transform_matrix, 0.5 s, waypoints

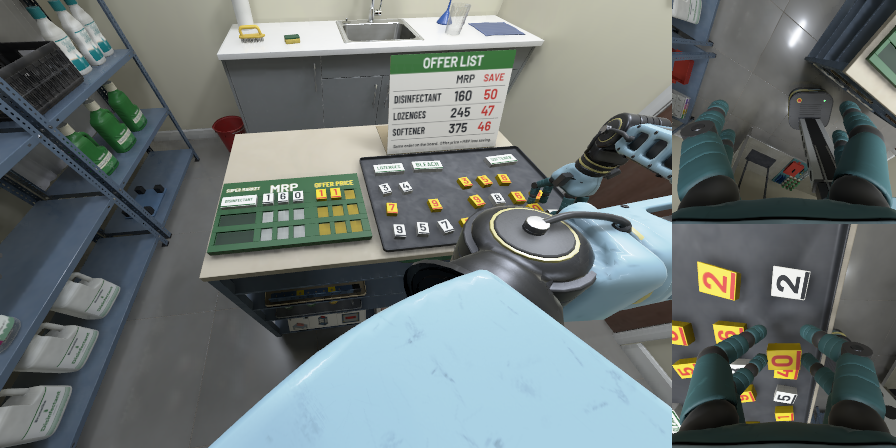R 42 -739 56, 0 0 -100, -85 52 0, 34, tips 19 -25 131, 19 24 131, -19 27 131, -19 -27 131. L 472 271 278, 0 0 -100, 0 -100 0, 112, tips 19 66 131, 19 -66 131, -19 -66 131, -19 66 131. Base. Head -40 54. Camera 107 -49 528, 45 -37 -81, -64 -77 0
right matrix: -0.525 -0.851 -0.005 0.042 -0.851 0.525 -0.003 -0.739 0.005 0.002 -1.000 0.056; gripper: 0.034; thumb: 0.019 -0.025 0.131; index: 0.019 0.024 0.131; middle: -0.019 0.027 0.131; ring: -0.019 -0.027 0.131
left matrix: 1.000 0.000 -0.002 0.472 0.000 -1.000 0.001 0.271 -0.002 -0.001 -1.000 0.278; gripper: 0.112; thumb: 0.019 0.066 0.131; index: 0.019 -0.066 0.131; middle: -0.019 -0.066 0.131; ring: -0.019 0.066 0.131
base: 0.000 0.000 0.000
head: -0.698 0.948

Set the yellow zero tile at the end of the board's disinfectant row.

right matrix: -0.533 -0.846 -0.001 0.136 -0.846 0.533 0.002 -0.658 -0.001 0.002 -1.000 0.075; gripper: 0.035; thumb: 0.019 -0.026 0.131; index: 0.019 0.026 0.131; middle: -0.019 0.024 0.131; ring: -0.019 -0.024 0.131
left matrix: 1.000 0.000 -0.001 0.472 0.000 -1.000 0.000 0.272 -0.001 0.000 -1.000 0.277
